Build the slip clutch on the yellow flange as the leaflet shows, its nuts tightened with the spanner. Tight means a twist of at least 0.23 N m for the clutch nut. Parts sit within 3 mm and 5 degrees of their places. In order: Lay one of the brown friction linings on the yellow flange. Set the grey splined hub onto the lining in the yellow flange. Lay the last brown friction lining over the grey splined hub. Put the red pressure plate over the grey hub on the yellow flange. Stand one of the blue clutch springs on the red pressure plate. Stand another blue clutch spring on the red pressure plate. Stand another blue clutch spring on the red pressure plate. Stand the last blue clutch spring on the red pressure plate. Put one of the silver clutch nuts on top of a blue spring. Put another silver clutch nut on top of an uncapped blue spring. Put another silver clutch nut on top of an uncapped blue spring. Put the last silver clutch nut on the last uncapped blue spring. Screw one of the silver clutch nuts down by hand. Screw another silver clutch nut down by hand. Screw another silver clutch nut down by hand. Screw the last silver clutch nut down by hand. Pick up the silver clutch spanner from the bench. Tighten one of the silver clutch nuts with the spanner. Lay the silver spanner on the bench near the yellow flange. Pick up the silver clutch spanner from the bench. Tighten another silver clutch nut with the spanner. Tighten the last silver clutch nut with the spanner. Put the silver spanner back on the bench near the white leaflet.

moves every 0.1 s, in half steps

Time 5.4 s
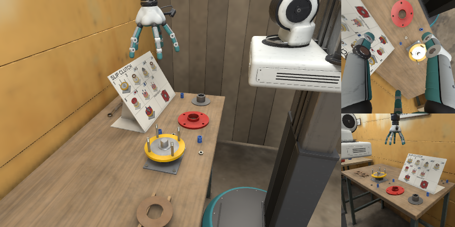C530 R480551460500600500470500404158t500410647i585472647m553573647r447573647l415472647e566435447

R504498502
Ri502499499l498499499
Ri510497495l490497495
Ri519494489l481494489
Ri518494489l482494489
Ri516495489l484495489
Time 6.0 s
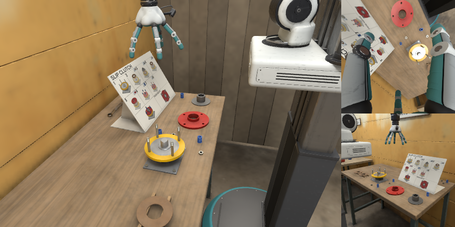C530 R480551460500600500470500404158t500410647i603467637m553573647r447573647l397467637e566435447

Ri512496490l488496490
hold
Ri505499496l495499496
hold
R505500491500502500500t500504500i501500500m498497500r502497500l499500500
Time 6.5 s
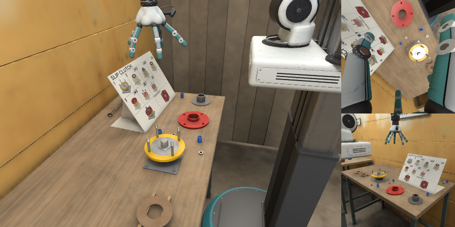C530 R480551460500600500470500405158t500410647i613464629m553573647r447573647l387464629e566435447

R504502475500506500500t500507500m496494500r504494500
R503506456500512500500t500510500m494492500r506492500
R503512440500518500500t500511500m494491500r506491500
R504524425499522502500t500509500m494491500r506491500
R505532412499528502500t500507500m494491500r506491500
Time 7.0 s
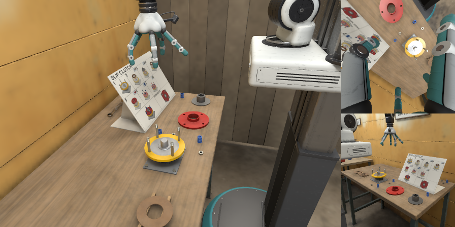C530 R480556444500600500456500410134t500425647i613464629m544560647r456560647l387464629e565435444

R503538406500532500500t500505500m498497500r502497500
R504544404498536499500t500505500m497497500r503497500
R505550407497538501500t500499500m498498500r502498500
R504552409499538502500t500509501i498500502m491488500r509488500l502500502
R503554411499540502500t500498500i500499500m499499500r501499500l500499500
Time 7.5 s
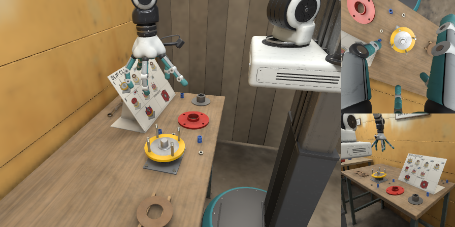C530 R481569418500600501427501431115t500432648i612464630m538552647r462552647l388464630e557439435

R503556411497542501500t500502499
R504560413497542501500t500499499i501500499l499500499
R504560413499542502500m502502499
R503562415499542502500
R502564417497542501500
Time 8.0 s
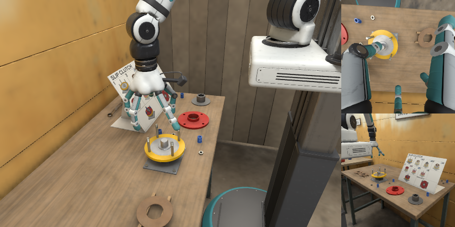C530 R481587394500600501406500465120t500432647i611464631m540555646r460555647l389464631e546447423

R503566418497542501500
R503568418497540501500i502499498l498499498
R504568420498538499500
R503570422500538500500
R502570424499536502500i501500499l499500499
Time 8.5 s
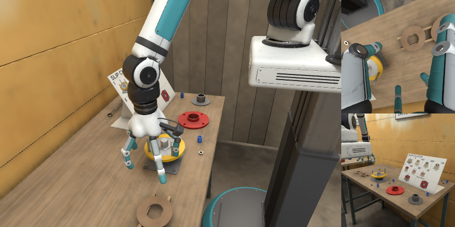C530 R482606371501600501400501502120t500432647i613463629m540555646r460555647l387463629e536462407

R502572424499534502500
R503568431497530501500
R504560443497526501500
R502550458499520502500
R503540470499514502500i502499498l498499498
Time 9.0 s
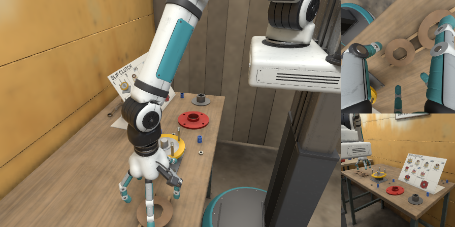C530 R482623355501600501403500526120t500432647i611464631m540555646r460555647l389464631e532479394

R502524483497508501500
R503508495
R502498501499500502500i501500499l499500499
hold
hold
hold
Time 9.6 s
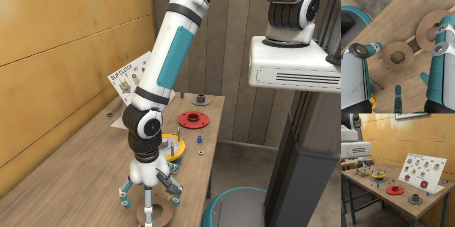C530 R482625354500600500404500528120t500432647i611464631m540555646r460555647l389464631e531482393

Rl498499498
Ri502499498
R505496503
Rl500500499
Ri501500499
hold
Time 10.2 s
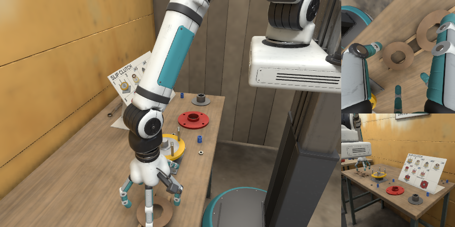C530 R482625354500600500404500528120t500432647i613463629m540555646r460555647l388464630e531481393

hold
R502510501l500500501
R502522501
R502534501i502499498l500500501
R500540500
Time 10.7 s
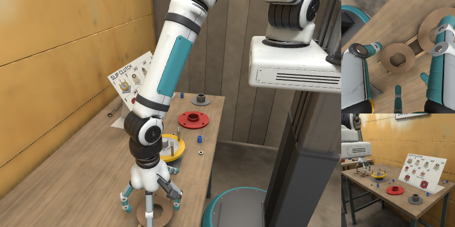C530 R482631354500600500404500528120t500432647i612464630m540555646r460555647l387463629e530485392

R502544501
R502540501i500500499l499500499
R504532502
R504524502
R504512502
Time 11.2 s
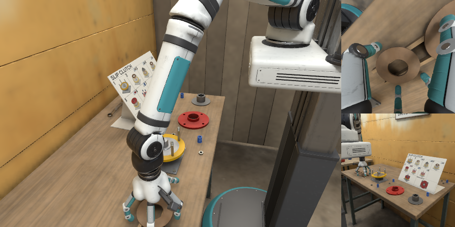C530 R482641354500600500404500528120t500432647i612464629m540555646r460555647l388464631e528493390

R502502501i500500501l498499498
hold
Ri500500501
Rt500502500m498498501r500499500l500500499
Rt500505500m496495501r502497500
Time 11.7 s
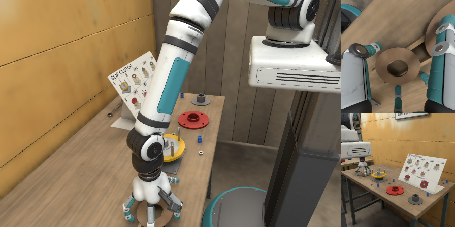C530 R482641354500600500404500528119t500433647i612464630m540554647r460555647l388464630e527494390

Rm496496500
Rm497496500r502497500
Rt500502500m498497500r503497500
Rm497496500r502497500
Rt500502500m497496500r503497500
Rt500503500m497496500r503496500
Rm497496500
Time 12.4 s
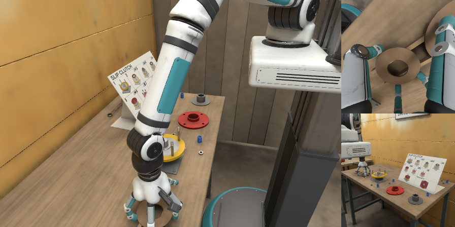C530 R482641354500600500404500528104t500438647i612464630m534547647r465549647l392465633e527494390

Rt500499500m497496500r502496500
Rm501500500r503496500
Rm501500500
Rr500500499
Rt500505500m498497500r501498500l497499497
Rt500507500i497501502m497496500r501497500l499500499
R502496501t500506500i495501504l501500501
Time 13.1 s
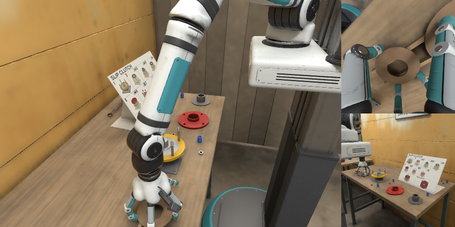C530 R482641354500600500404500528101t500438647i611464631m533545647r467546647l392465634e527494390

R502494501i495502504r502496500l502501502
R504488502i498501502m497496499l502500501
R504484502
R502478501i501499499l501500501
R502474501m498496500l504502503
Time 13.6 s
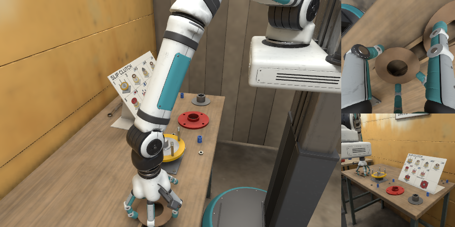C530 R482638354500600500404500528100t500438647i604466637m532545647r466546647l395466636e528491390

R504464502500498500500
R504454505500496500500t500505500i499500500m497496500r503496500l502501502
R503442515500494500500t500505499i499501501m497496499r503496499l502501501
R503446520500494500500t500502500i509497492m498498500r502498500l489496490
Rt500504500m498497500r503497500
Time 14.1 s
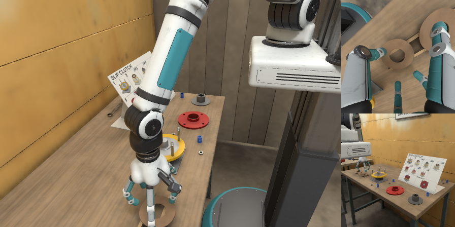C530 R482626356500600500403500525085t500446646i605466636m528539646r470540646l398467638e531481394

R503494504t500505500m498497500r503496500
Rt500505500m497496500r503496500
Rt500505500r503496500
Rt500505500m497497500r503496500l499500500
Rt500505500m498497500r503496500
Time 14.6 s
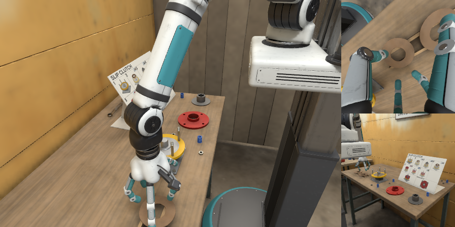C530 R482625356500600500403500524073t500453646i612463629m525535646r474535647l387463629e531480394

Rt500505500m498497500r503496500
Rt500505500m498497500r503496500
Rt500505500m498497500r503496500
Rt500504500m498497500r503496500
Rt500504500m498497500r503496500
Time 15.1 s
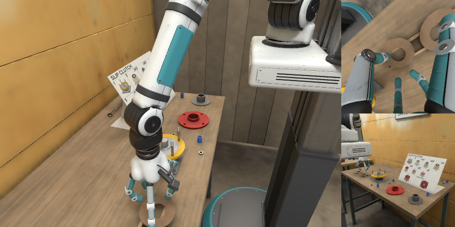C530 R482625356500600500403500524060t500460646i613463629m522531646r478530647l387463629e531480394

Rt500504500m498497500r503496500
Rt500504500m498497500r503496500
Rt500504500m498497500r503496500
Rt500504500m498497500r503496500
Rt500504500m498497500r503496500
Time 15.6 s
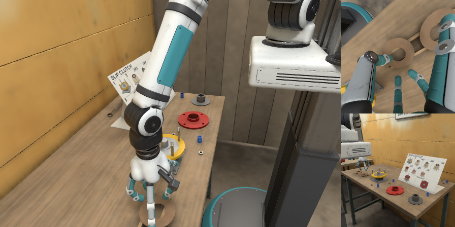C530 R482625356500600500403500524048t500466646i613463629m519527646r483524647l387463629e531480394

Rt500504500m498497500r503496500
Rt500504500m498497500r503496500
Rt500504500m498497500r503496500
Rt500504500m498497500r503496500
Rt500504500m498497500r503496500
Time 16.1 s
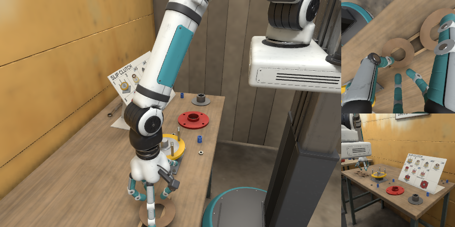C530 R482625356500600500403500524036t500472646i613463629m517523646r487519647l387463629e531480394

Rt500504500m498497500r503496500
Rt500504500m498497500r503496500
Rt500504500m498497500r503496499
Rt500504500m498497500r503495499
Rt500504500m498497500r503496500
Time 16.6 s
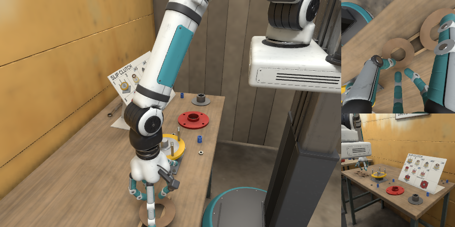C530 R482625356500600500403500524025t500478646i613463629m514519646r491513646l387463629e531480394

R504500502t500496500m501502500r495507500
R504506502t500492500m504505500r492512500
R503510499500502500500t500488500m506508500r490514500
R504510497t500488500m507510500r491513500
R505510498500504500500t500488500m507510500r492511500
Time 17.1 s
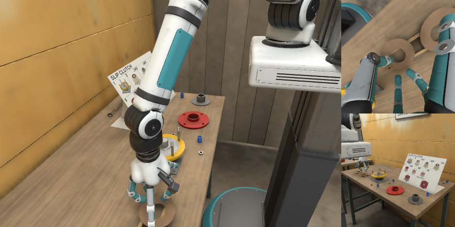C530 R482627356500600500403500525045t500469646i613463629m518524646r483524646l387463629e530482393

R505510498500504500500t500489500m507510500r492510500
R505510498500504500500t500489500m507510500r492510500
R505512498500504500500t500489500m507510500r493510500
R504512497500504500500t500489500m507510500r493510500
R504510497499504502500t500488500m507510500r493510500
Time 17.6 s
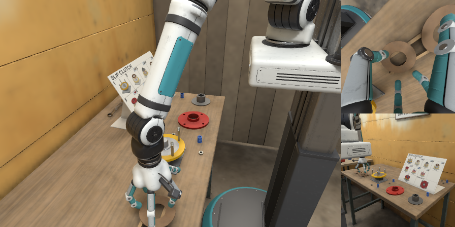C530 R483631355500600500404500529080t500451647i613463629m528539646r472539646l387463629e530485392

R504508497499504502500t500488500m507510500r493510500
R505510498500504500500t500488500m507510500r493510500
R504512497500504500500t500489500m507510500r493510500
R504512500t500492500m506508500r494508500
R503510499500502500500t500495500
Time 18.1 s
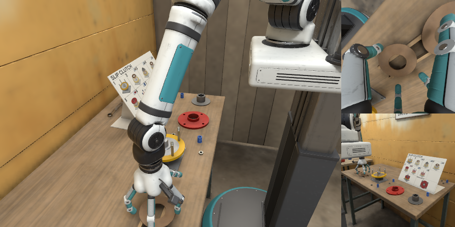C530 R484635354500600500405500533114t500434647i613463629m538553646r462553647l387463629e529488391

R503510499
R502510501
R504512502
R504512502
R504510502
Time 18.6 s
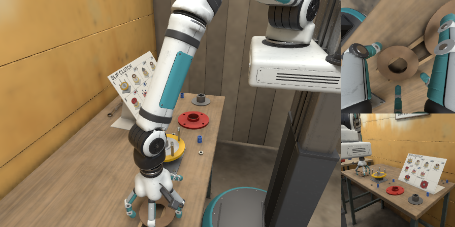C530 R484638354500600500406500533120t500432647i613463629m540555646r460555646l387463629e528491390

R502510501
R502512501
R502508501
R502502501
hold
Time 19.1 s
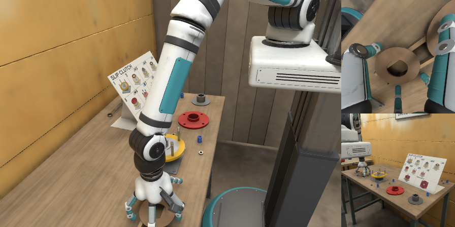C530 R484641354500600500406500533120t500432647i613463629m540555646r460555646l387463629e528493390

hold
Rt500505500m499498500r501499500
Rt500508500m497496500r503496500
Rm497495500
Rt500502500m497496500r503496500
Rm497496500r503496500
Rm497496500r503496500
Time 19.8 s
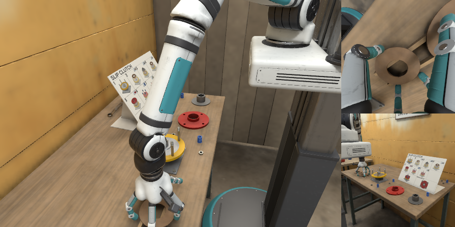C530 R484641354500600500406500533108t500439647i613463629m536550646r463550646l387463629e528493390

Rt500501500m497496500r503496500
Rt500502500m497496500r503496500
Rt500504500m497496500r503496500
Rt500499500m497496500r500500501
Rt500499500m497496500
Rm500500501r499500500
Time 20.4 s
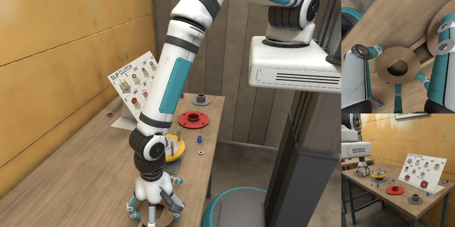C530 R484641354500600500406500533101t500438647i613463629m532544646r465548647l387463629e528493390

Rt500505500i499501501m498498500r502497499l501500501
Rt500508499i495502505m497496499r504495499l504501504
Ri494502505m497496499l507502506
R504496502i494502505r504494500l507502506
R504494502t500506500i494502505m497496500l506502505
